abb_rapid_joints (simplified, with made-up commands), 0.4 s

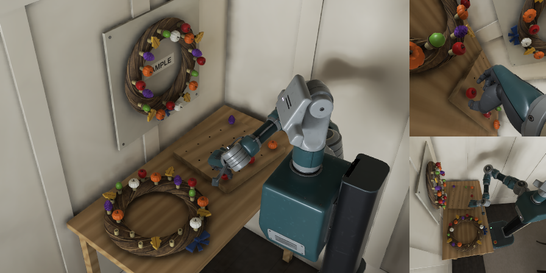R joints 75 60 -107 129 23 -92 80, 438 -249 80, -3 -42 -91, 99 -14 3, 32, tips 15 15 125, 15 79 125, 6 44 75, -10 41 66, -21 39 60. Torso joints 655. Base. Camera -247 903 1317, 43 -65 -62, -83 -56 0
MoveAbsJ [74.8,60.2,-106.7,129.4,22.6,-91.6,80.0], v10, fine, tool0;
g_MoveTo 31.5;
Set_thumb [14.9,14.6,124.6];
Set_index [15.2,78.6,125.5];
Set_middle [5.8,43.6,74.6];
Set_ring [-10.0,40.5,66.1];
Set_little [-21.0,38.7,59.9];
Set_torso [654.9];
Set_base [0.0,0.0,0.0];

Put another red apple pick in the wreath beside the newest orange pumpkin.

MoveAbsJ [72.6,60.9,-107.6,127.6,20.0,-89.0,80.5], v60, fine, tool0;
g_MoveTo 31.7;
Set_thumb [15.0,14.3,124.6];
Set_index [15.0,79.1,125.4];
Set_middle [5.7,43.6,74.7];
Set_ring [-10.2,40.6,65.6];
Set_little [-20.6,38.8,59.9];
Set_base [0.1,0.1,0.0];
